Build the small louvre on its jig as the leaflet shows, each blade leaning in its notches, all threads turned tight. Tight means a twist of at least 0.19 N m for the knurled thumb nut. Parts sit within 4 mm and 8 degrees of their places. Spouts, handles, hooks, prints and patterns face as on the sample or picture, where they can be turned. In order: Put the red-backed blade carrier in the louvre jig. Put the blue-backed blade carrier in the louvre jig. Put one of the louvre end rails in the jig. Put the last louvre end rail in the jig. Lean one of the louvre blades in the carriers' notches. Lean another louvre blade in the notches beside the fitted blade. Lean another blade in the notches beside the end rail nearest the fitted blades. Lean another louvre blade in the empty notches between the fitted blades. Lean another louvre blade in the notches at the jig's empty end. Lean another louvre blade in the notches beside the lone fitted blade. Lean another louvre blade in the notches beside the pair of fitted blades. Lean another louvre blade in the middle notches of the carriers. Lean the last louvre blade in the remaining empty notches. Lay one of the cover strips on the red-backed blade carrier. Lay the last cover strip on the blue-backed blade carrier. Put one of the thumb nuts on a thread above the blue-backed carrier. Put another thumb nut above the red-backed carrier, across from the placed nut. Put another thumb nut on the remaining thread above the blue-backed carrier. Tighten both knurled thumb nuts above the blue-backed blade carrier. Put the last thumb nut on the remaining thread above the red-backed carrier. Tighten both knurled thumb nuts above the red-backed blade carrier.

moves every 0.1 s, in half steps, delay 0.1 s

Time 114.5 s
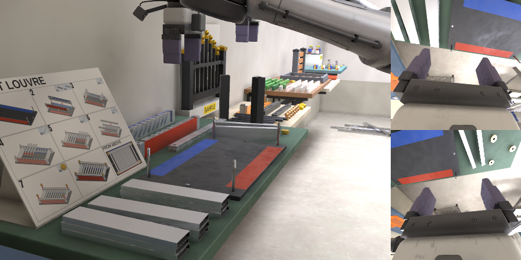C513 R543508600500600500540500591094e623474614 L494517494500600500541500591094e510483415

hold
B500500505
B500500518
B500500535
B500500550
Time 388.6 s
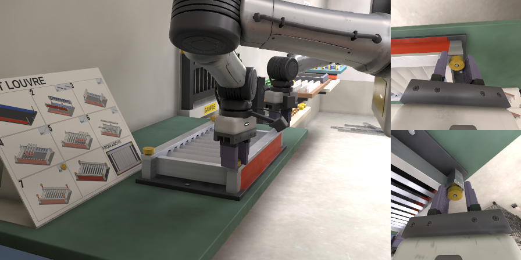C513 R570573582500600500587500549033e635513629 L524573481500600500439500421033e505494408

R500468500 L498470499
R500440500 L500440500e510458487
R500410500 L500408500e518438483
R498406499 L498404499
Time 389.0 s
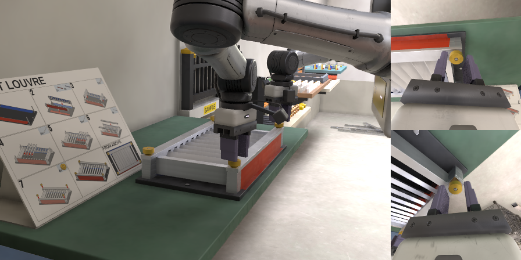C513 R569566582500600500587500549033e635510629 L524567480500600500438500422033e506490407

R500428500 L500428500
R500458500 L500460500
L500484500
R500498500
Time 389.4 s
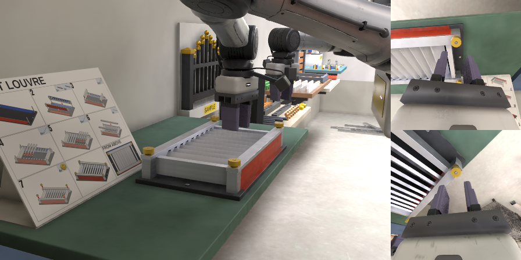C513 R569551582500600500587500549033e636507629 L524551480500600500438500422033e509481404

hold
hold
hold
hold
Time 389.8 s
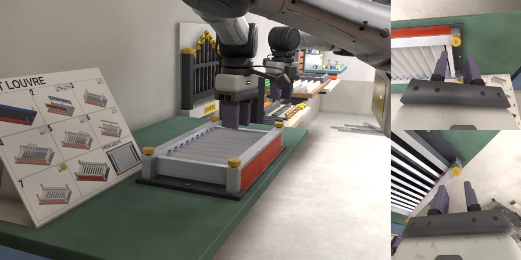C513 R569551582500600500587500549033e636507629 L524551480500600500438500421033e509480404

hold
hold
hold
hold
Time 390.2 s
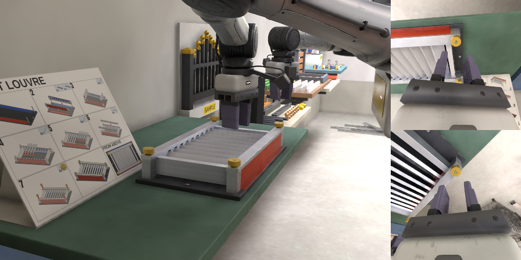C513 R569551582500600500587500549033e636507629 L524551480500600500438500421033e509481404

done
